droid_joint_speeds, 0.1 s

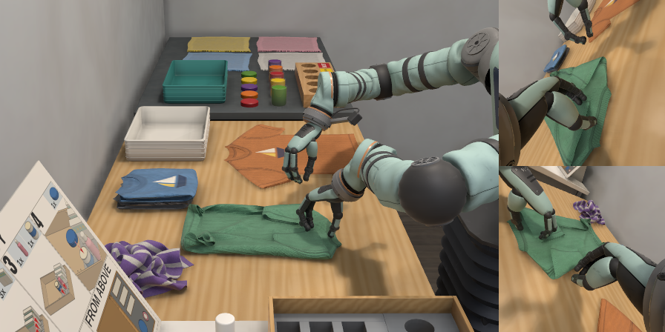R joints 53 55 -41 118 79 -80 60, 498 -119 69, -7 12 -99, 87 50 0, 6, tips 13 32 103, 18 50 105, 3 50 104. L joints 83 48 -85 118 54 -67 89, 471 21 21, 5 -3 -100, -82 57 -5, 35, tips 12 -16 105, 18 -63 105, 4 -63 105. Torso joints 191. Base. Camera 610 1195 662, 0 -92 -40, -100 0 0

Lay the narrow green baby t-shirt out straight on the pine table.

[0.00, 0.00, 0.00, 0.00, 0.00, 0.00, 0.00, 1.00, 0.014, 0.062, -0.025, 0.000, -0.041, -0.015, 0.000, -0.013, -0.003, -0.06, -0.03, -0.01, -0.03, -0.07, 0.02, 0.00, 0.57, 0.000, 0.000, 0.000, 0.000, 0.000, 0.000, 0.000, 0.000, 0.000, 0.000, 0.000, 0.000, 0.00]
